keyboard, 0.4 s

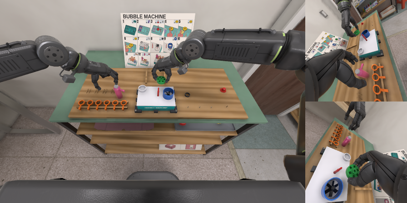R 39 374 390, 0 100 2, -90 -1 43, 34, tips 13 15 105, 20 62 105, 6 62 105, -9 35 47, -18 35 43. L -187 363 343, 1 100 0, -86 1 -51, 57, tips 13 -5 104, 20 -74 105, 5 -74 105, -8 -34 56, -18 -33 50. Base. Head 0 54. Camera 523, 0 82 58, 100 0 0

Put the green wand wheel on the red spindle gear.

R> a5 f5 s14 q2 x15
